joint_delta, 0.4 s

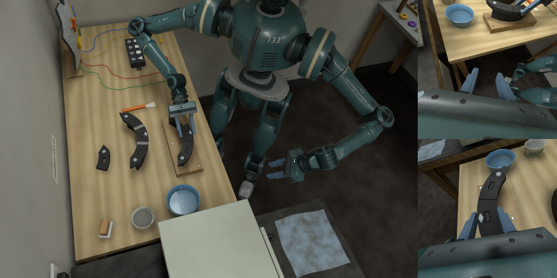R joints 37 64 -71 131 -153 36 36, 397 -125 85, 54 55 -64, 71 -71 -1, 43. L joints 12 64 -19 111 -80 66 -56, 411 241 125, 18 -69 -70, -97 -24 -1, 40. Torso joints 475. Base. Camera 1061 257 1139, -53 -23 -82, -47 88 6

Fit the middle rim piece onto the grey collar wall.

R503499502504507510501487 L499501501501501499500500 B500500500
